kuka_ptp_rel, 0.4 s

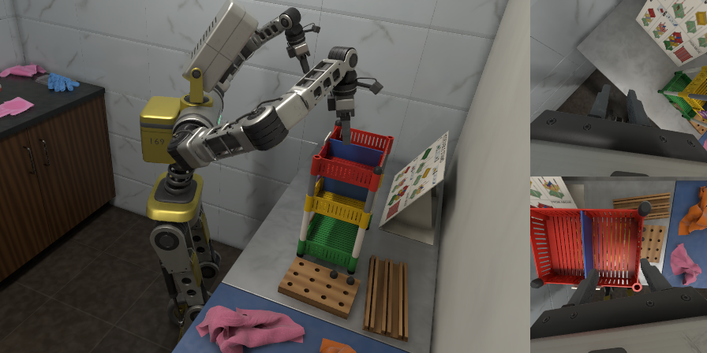R joints 128 34 -93 79 -73 105 53, 483 -190 439, 22 -3 -97, -12 -99 0, 72. L joints 135 65 -90 104 100 -108 -130, 407 331 443, 41 7 -91, 18 -98 0, 30. Torso joints 471. Base. Camera 230 -1265 936, 3 85 -52, 100 1 9

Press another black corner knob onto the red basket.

R: PTP_REL {A1 -1.44, A2 13.14, A3 -3.32, A4 5.79, A5 -1.91, A6 -0.44, A7 -7.75}
L: PTP_REL {A1 -0.11, A2 0.12, A3 -0.06, A4 0.17, A5 -0.06, A6 0.14, A7 0.03}
SET_torso({t1 1.1})
